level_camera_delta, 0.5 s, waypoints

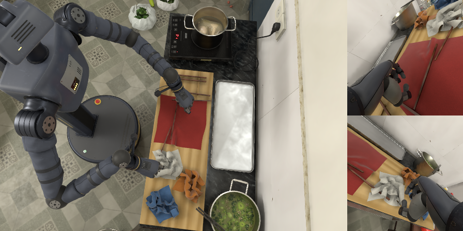R -85 1151 119, 3 100 -1, 97 -4 -22, 8, tips 17 30 106, 18 62 107, 6 43 74, -10 40 66, -21 39 59. L 65 1218 432, 6 100 -6, -65 9 75, 7, tips 18 -31 106, 18 -63 108, 6 -43 74, -10 -40 66, -21 -39 59. Base. Camera 2007, 1 95 31, 100 -1 0

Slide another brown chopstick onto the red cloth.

R526516567500510497499t500501501i500501501m500501500r500500501l500501501 L518500523500536500501t500500500i500500500m500500500r500500500l501500499 B500500500
